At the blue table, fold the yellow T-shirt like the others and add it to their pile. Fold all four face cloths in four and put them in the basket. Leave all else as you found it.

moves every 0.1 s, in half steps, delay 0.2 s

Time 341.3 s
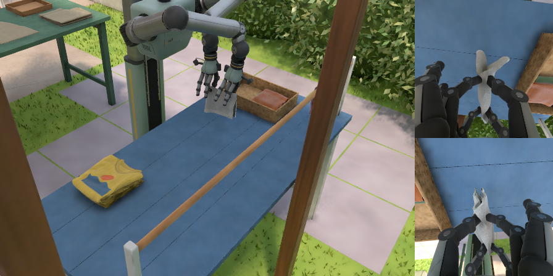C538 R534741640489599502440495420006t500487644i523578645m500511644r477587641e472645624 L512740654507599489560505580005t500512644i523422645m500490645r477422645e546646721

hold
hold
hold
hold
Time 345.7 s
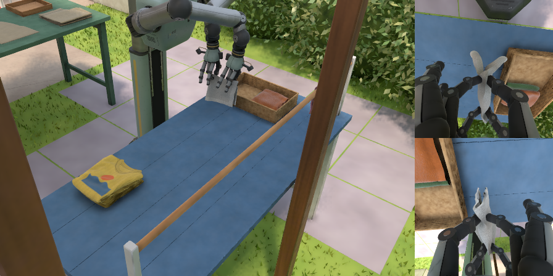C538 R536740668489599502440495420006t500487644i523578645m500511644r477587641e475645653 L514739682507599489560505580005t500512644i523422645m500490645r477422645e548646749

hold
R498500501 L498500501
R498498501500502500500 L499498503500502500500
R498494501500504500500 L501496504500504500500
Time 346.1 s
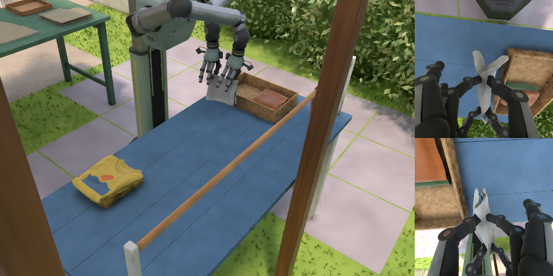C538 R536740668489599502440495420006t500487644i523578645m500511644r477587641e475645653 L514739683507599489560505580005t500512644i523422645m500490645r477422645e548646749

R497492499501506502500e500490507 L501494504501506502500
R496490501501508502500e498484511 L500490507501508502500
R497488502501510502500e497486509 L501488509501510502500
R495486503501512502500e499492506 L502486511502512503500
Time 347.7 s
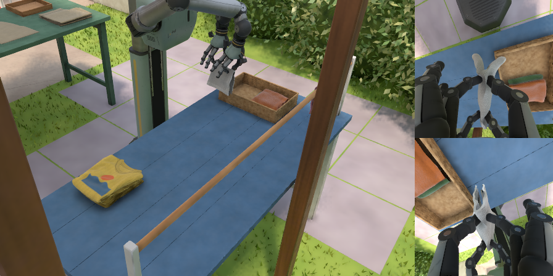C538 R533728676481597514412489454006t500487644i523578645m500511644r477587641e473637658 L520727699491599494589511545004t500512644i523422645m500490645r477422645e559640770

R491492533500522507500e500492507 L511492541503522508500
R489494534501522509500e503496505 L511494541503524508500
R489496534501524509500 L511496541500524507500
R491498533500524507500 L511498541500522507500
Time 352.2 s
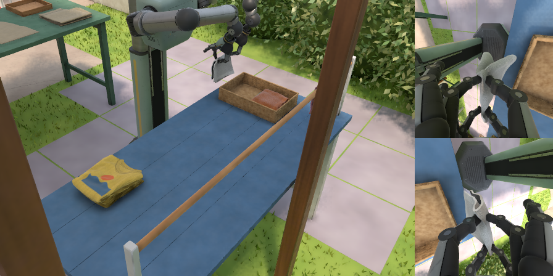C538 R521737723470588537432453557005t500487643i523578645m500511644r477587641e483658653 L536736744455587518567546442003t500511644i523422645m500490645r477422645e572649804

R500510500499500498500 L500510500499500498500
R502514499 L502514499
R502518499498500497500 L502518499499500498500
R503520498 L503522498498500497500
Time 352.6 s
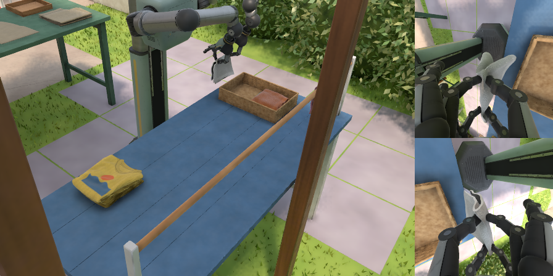C538 R521739723470588536432454557005t500487643i523578645m500511644r477587641e483658653 L537738744456588518567546442003t500511644i523422645m500490645r477422645e572650803

R502522496498498497500 L505522497
R507526495498498497500 L507526495498500497500
R510528493498500497500 L508528494497500495500
R515530490497500495500 L514530493498500494500
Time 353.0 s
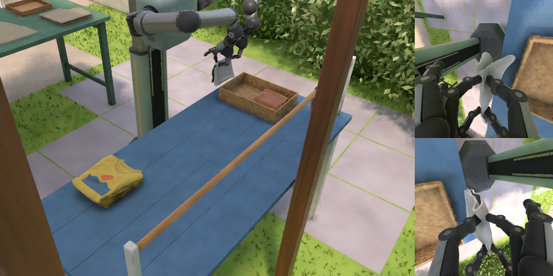C538 R522743722472589535431456557005t500487643i523578645m500510644r477587641e484660653 L538742743457589517568544442003t500511644i523422645m500490645r477422645e573652802

R518528488497500495500m500486494e507502507 L519528489498498494500e503504486
R520526484497500495500 L523526484497498495500e501504484
R525526480495500493500 L526526482495500493500e501506484
R530522480495500493500 L530522480495500493500e500506483
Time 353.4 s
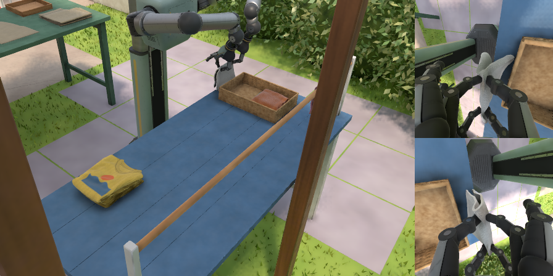C538 R526750719474591532429459558005t500487644i523578645m500510644r477587641e486662654 L542749740461591515570540441003t500511644i523422645m500490645r477422645e574654800

R533516477497498495500m500486494 L533516477495500493500
R533512475495498493500 L535512476497498495500
R533510475495500493500 L533510475497498495500
R533506475495500493500 L533508475495500493500
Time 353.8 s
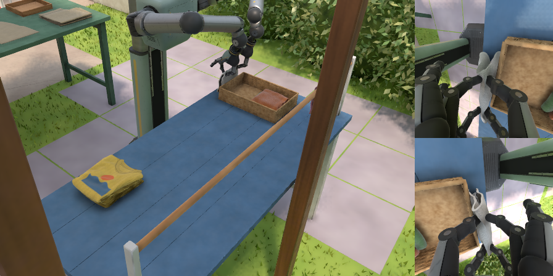C538 R533754715477593530427463558005t500487644i523578645m500510644r477587641e488662657 L549752736464592512572536441003t500511644i523422645m500490645r477422645e574655796

R533504475495500493500m500486494 L535504476495500493500
R535502476495500493500 L536502475497500492500
R536502475497500495500 L535502473497500492500
R535502473497498495500t500511496 L533502475495498493500
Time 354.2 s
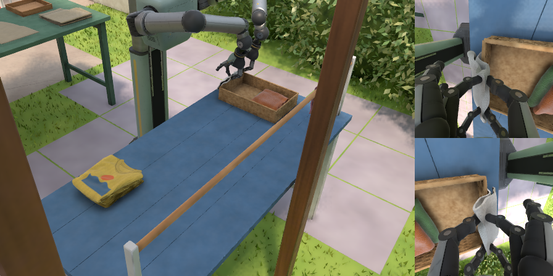C538 R541755709481595527426469559005t500487644i523578645m500510644r477587641e490661659 L557754730467594510574532440003t500511644i523422645m500490645r477422645e573655792

R533502475495498493500 L535502473495498493500
R533502475495500493500 L536502475495500493500
R535504473495500493500 L533504475495500493500
R535506473495500493500m500485494 L533506475495500493500e495498475
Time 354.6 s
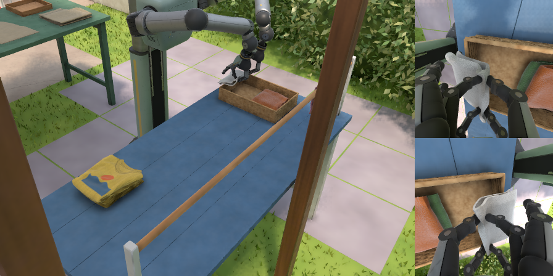C538 R549755703485596524424473559005t500487644i523578645m500510644r477587641e492661663 L565754724472596507575527440003t500511644i523422645m500490645r477422645e573655787

R533508475495500493500 L533510475498500494500
R530514477495498493500t500511495 L532514476498498494500
R529520478495498493500 L530520477495498493500
R524528481497500495500t500512495 L525528483495500493500
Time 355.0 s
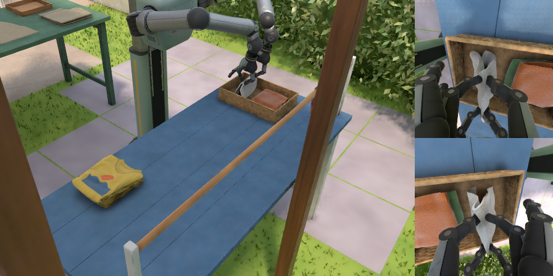C538 R557757697489597521423478560005t500487644i523578645m500510644r477587641e495662666 L573755718475597505577522440003t500511644i523422645m500490645r477422645e572656782

R520534486497500495500 L518536488495500493500e510536493
R510538490495500493500 L509538492495500493500e512538499
R502538496495500493500 L503538498497500495500
R497534499 L498534501497498495500
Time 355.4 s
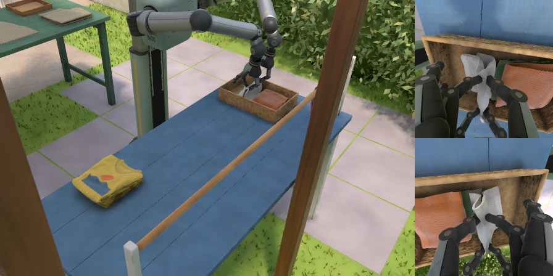C538 R562763693492598518422483560005t500487645i523578645m500510644r477587641e497666668 L578762715480598502578517439003t500511644i523422645m500490645r477422645e573662780

R494532502498498497500 L494532502497498495500
R495530503497498495500 L493528505
R495526503 L493526505498500497500
R492522503498500497500 L495522503
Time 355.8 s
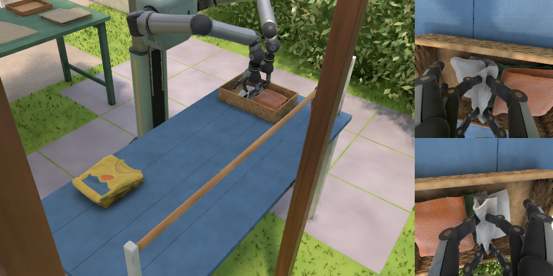C538 R562770693495599516421486559005t500486645i523578645m500509644r477587641e497670666 L578769714483598499579514440003t500511644i523422645m500490645r477422645e575666781

R492518503 L495518503498500497500
R495514503499500498500 L493516505
R495512503499500498500 L495514503
R496510501 L497510502
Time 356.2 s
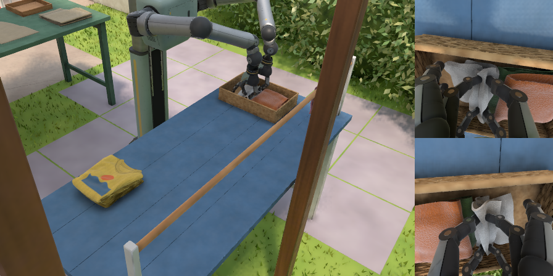C538 R561775694497599515420489559005t500486645i523578645m500509644r477587641e497672665 L577773715485599498579511440003t500511644i523422645m500491645r477422645e575668782

L498508504
L498508504502500499500
R496504501
hold
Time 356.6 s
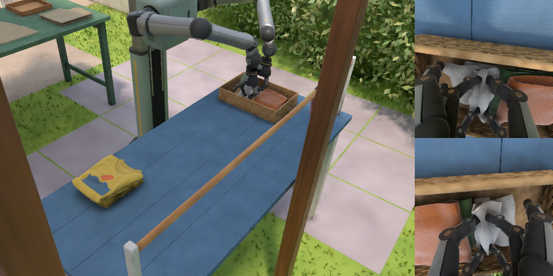C538 R561776694498599515420489559005t500486645i523578645m500509644r477587641e496672665 L577774715485599498579511440003t500511644i523422645m500491645r477422645e575668782

hold
R498502501 L498502504
R497500499 L498500504
R496494501 L498496504
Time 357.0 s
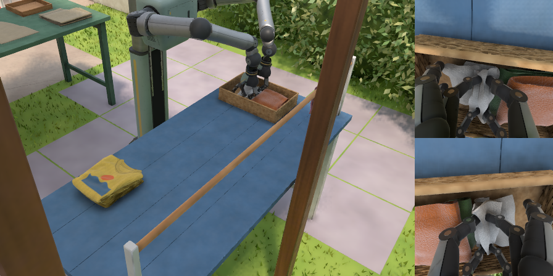C538 R561776694498599515420489559005t500486645i523578645m500509644r477587641e496672665 L577774715485599498579511440003t500511644i523422645m500491645r477422645e575668782

R494488502e498486501 L497492502
R495484503501500502500e498486501 L495486503501500502500
R495480503e499488503 L495480503502500503500
R492474503502500503500e497482502 L495474503502500503500
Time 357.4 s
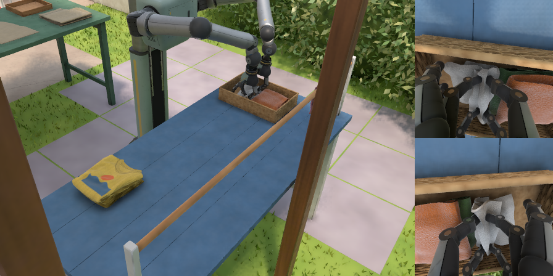C538 R560774694497599515420489559005t500486645i523578645m500509644r477587641e496670665 L576773715485599498579511440003t500511644i523422645m500490645r477422645e575667783

R492468503502500503500 L493468505
R493464505502500503500 L492464506502500503500
R490462507502500503500 L492462506503500505500
R489458505503500505500 L492456506503500505500
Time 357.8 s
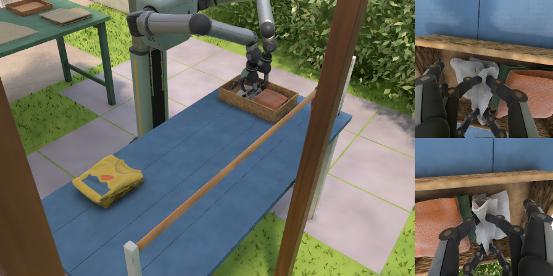C538 R559768695495599516421486559005t500486645i523578645m500509644r477587641e495666665 L575766716483599499579513440003t500511644i523422645m500490645r477422645e575663784

R487454506503500505500 L488452508503500505500
R487450509503500505500 L487450509503500505500
R484450511503498505500 L485450510505502504500
R482448512503498505500 L484448511505502504500e488466503
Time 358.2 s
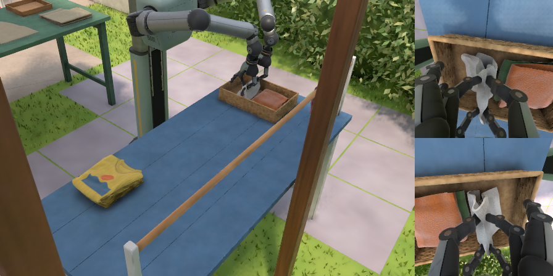C538 R557758697492598519421483559005t500487645i523578645m500509645r477587641e493660665 L574757718479598502578518440003t500511644i523422645m500490645r477422645e573658785

R480450514503500505500 L479450512503500505500e489468505
R479452515503500505500 L479450515503500505500
R477454516503500505500 L477454516503500505500
R474454518505500507500 L474454518505500507500
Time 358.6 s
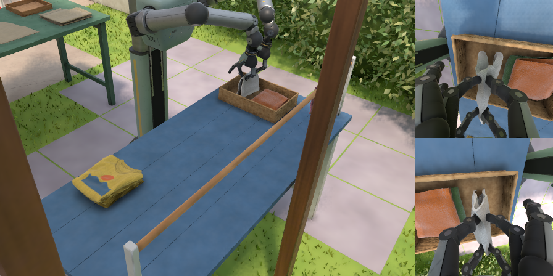C538 R553745700488597521421478558005t500487645i523578645m500510645r477587641e491654665 L569744721476597505577522440003t500511644i523422645m500490645r477422645e571651787

R469458519505500507500m500485493 L472456519505500507500e485468510
R467462523503500505500 L470458523503500505500e480458514
R465462524503500505500e482470498 L468462524503500505500
R464466525503498505500e480466499 L464468525503500505500
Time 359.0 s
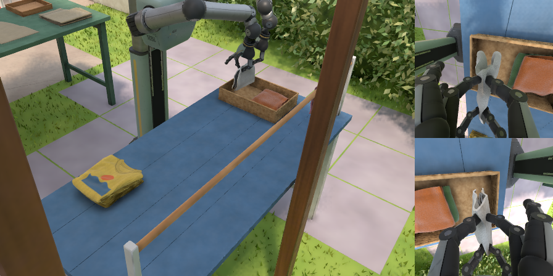C538 R548737703485596524422473557005t500487645i523578645m500510645r477587641e488649664 L565735725472596508576527441003t500511644i523422645m500490645r477422645e568644791

R460472527505498507500e481476496 L460472527503502505500
R457478529505500507500e483488490 L458476531505502507500
R457482529503500505500e484494484 L458482531506500505500e491484523
R455490531503500505500e488500482 L455488531505500504500e489478522
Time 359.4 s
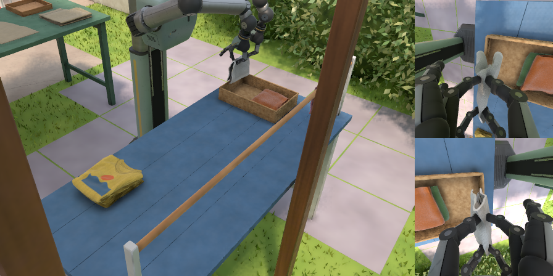C538 R541730709481594527423469556005t500487644i523578645m500510645r477587641e483644663 L557728731469595510575531441003t500511644i523422645m500490645r477422645e567641797

R454496532505500507500e490506482 L454494532503500505500e494488526
R457504532506500505500e492510481 L457502532505500507500e503502525
R460510530505498504500e495514482 L460510530505500507500e506510520
R462516526503500505500 L463518528503500505500e508512519
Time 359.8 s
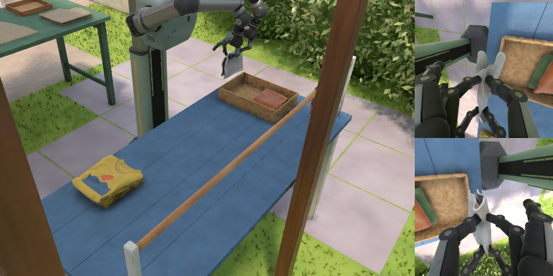C538 R531727716478593530425464555005t500487644i523578645m500510645r477587641e481644659 L547726737466593513574535442003t500511644i523422645m500490645r477422645e566639802

R467520523503500505500 L467520523502502503500
R474524518 L474522518502500503500
R480526514502500503500 L480524514502500503500
R484524509502500503500m500484493 L485524510502500503500
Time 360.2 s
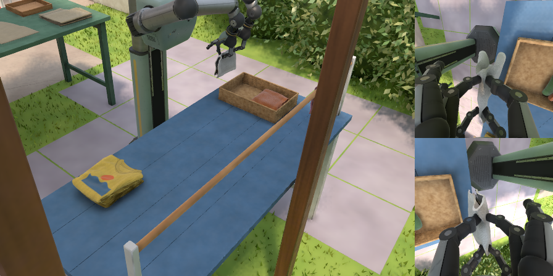C538 R524731722475591532425461554005t500487644i523578645m500510645r477587641e481648656 L540729743463592516572539443003t500511644i523422645m500490645r477422645e568641805

R489522505 L488524508502500503500e513524498
R491520504501500502500 L492520506
R495516503 L495516503
R497510502 L497510502
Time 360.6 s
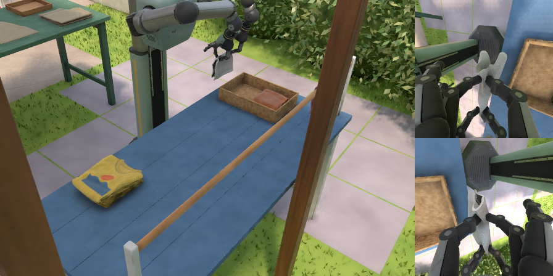C538 R521735724473591533426459553005t500487644i523578645m500510645r477587641e482652655 L537734745461590517571542444003t500511644i523422645m500490646r477422645e570646805

R496506501 L497506502501500502500
R497504499
Lm500517492
hold
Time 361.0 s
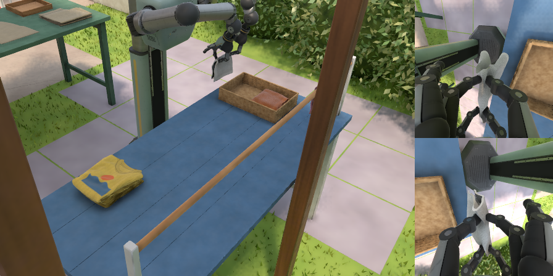C538 R521737724473590533426458553005t500487644i523578645m500510645r477587641e482653655 L537736745460590517571542444003t500511644i523422645m500490646r477422645e571646805

hold
hold
hold
hold
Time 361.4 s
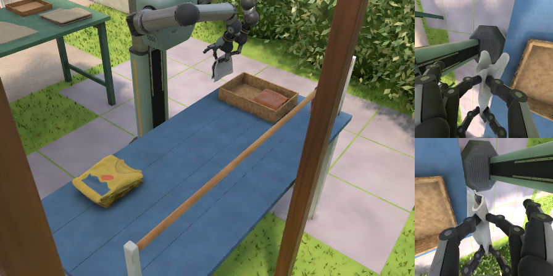C538 R521737724473590533426458553005t500487644i523578645m500510645r477587641e482653655 L537736745460590517571542444003t500511644i523422645m500490646r477422645e571646805

hold
hold
hold
hold
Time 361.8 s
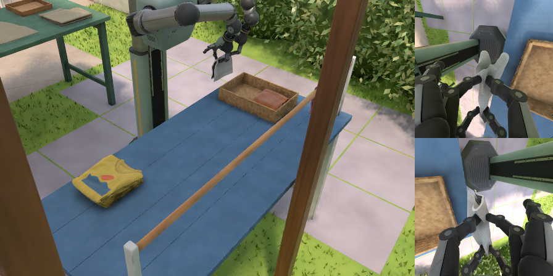C538 R521737724473590533426458553005t500487644i523578645m500510645r477587641e482653655 L537736745460590517571542444003t500511644i523422645m500490646r477422645e571646805

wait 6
L498502501
R498504501 L498504501
R497508499 L498506501
R497510499 L500508500
R497510499 L499512498
R499512498 L499514498
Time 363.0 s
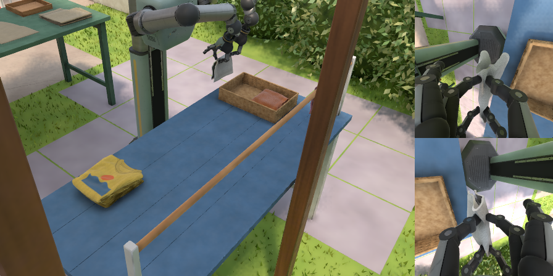C538 R521739724473590533426458553005t500487644i523578645m500510645r477587641e482654655 L537737745460590517571542444003t500511644i523422645m500490646r477422645e571647805

R499516498 L500516500
R502520499 L500518500
R502522499 L502522499
R502522496 L503522498
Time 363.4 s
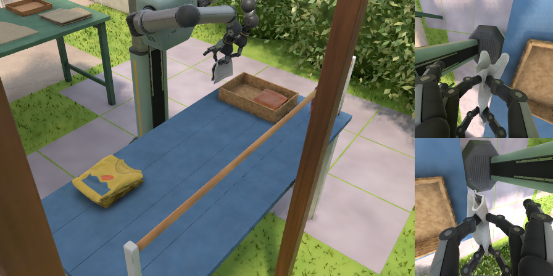C538 R522742724473590533426458553005t500487644i523578645m500510645r477587641e483655655 L537740745460590517571543444003t500511644i523422645m500490646r477422645e572649804

R502524496 L502524496
R504526495 L504526495
R507528493 L507530493
R510530490 L509532492
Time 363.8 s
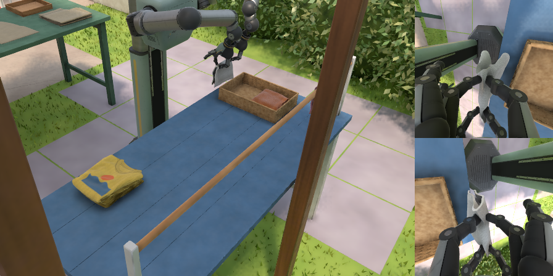C538 R523747723473590533426458553005t500487644i523578645m500510645r477587641e485658655 L539745744460590517571543444003t500511644i523422645m500490646r477422645e573651801

R512532489 L512530489
R513532487500500500500 L515530487
R516526484 L517526486
R520522484 L519524485499500498500
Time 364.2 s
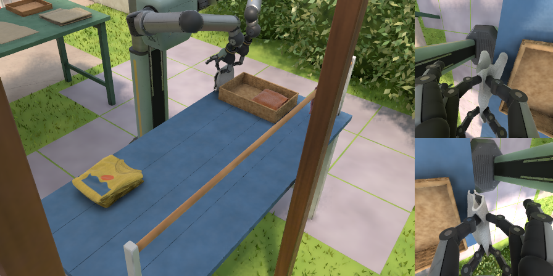C538 R525753720472590533426458553005t500487644i523578645m500510645r477587641e487662655 L542752741460590517571543444003t500511644i523422645m500490646r477422645e574655797

R522518482 L523520484
R524516481 L525516483
R525514480499500498500 L525514480499500498500e496498476
R527512479498500497500 L525512480498500497500
